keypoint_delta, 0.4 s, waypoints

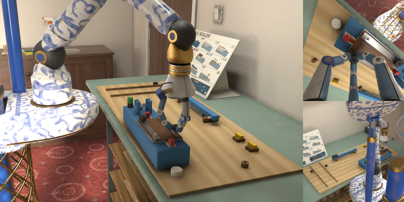R 77 361 852, -1 100 0, -42 0 91, 18, tips 0 -16 146, 15 9 146, -16 9 146. Base. Camera 470, 1 32 95, 100 -2 0

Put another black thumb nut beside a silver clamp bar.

R500504500494500514506500487t500511495i485493492m517491491
